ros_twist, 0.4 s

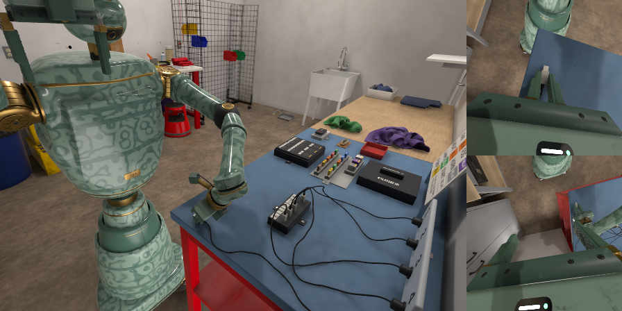R 380 -160 454, -1 0 -100, 0 100 0, 110. L 462 51 17, -54 -5 -84, -8 100 0, 14. Camera 882 -292 530, -57 66 -48, 74 67 4

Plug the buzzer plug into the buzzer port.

right_twist: {linear: {x: 0.000, y: 0.000, z: 0.000}, angular: {x: 0.00, y: 0.00, z: 0.00}}
right_gripper: {position: 0.110}
left_twist: {linear: {x: 0.031, y: 0.069, z: 0.093}, angular: {x: 0.03, y: -0.51, z: 0.00}}
left_gripper: {position: 0.000}
